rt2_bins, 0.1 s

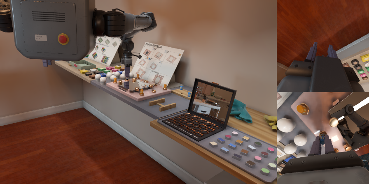R 586 -262 73, 0 0 -100, -95 -32 0, 17. L 480 270 141, 0 0 -100, 99 -12 0, 38. Base. Camera -1100 -422 543, 94 4 -33, 6 -100 5

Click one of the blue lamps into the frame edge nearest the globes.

0 128 128 124 128 128 128 255 128 128 128 128 128 128 152 128 128 128
